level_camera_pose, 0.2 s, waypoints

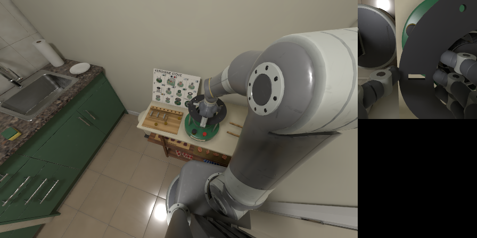R 160 638 405, 2 100 4, 32 -4 95, 46, tips 0 -37 175, 30 40 178, 0 32 178, -30 39 178. Base. Camera 1708, 0 84 54, 100 0 0
R540659351502600504532496595046t500500500i500500500m500500500r500500500 B500500500

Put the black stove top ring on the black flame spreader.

R539663351501600504531496595031t500527491i500485497m500485496r500484496
